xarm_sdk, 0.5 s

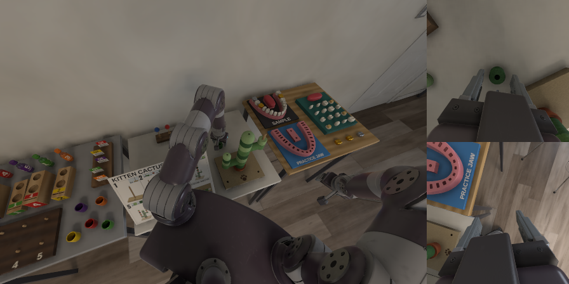R 410 -326 218, 40 -15 -90, -34 -94 1, 78. L 520 220 50, 20 1 -98, 7 -100 0, 60. Base. Head 25 57. Camera 7 29 888, 50 23 -84, 42 -91 0
right.set_servo_cartesian([410.0, -326.5, 218.3, 179.6, -25.5, -19.8])
right.set_gripper_position(708)
left.set_servo_cartesian([520.1, 219.6, 50.0, 179.9, -11.4, 4.0])
left.set_gripper_position(540)
base.move(0.0, 0.0, 0.0)
head.move(24.6, 56.7)

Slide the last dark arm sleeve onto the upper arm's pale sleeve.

right.set_servo_cartesian([410.1, -326.5, 218.2, 179.6, -25.5, -19.8])
left.set_servo_cartesian([518.3, 219.4, 36.2, 179.9, -11.4, 4.0])
